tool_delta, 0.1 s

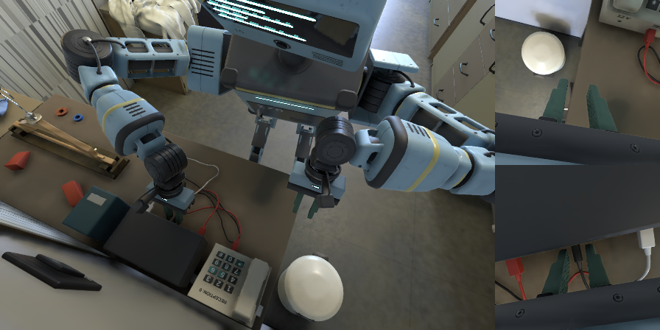R -216 628 203, -14 94 -30, -92 -1 39, 22. L 130 535 190, -12 94 -30, -92 0 38, 27. Base. Camera 669, -1 86 51, 100 1 0

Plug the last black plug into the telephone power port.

R502500477498499506500 L500500500 B500500500
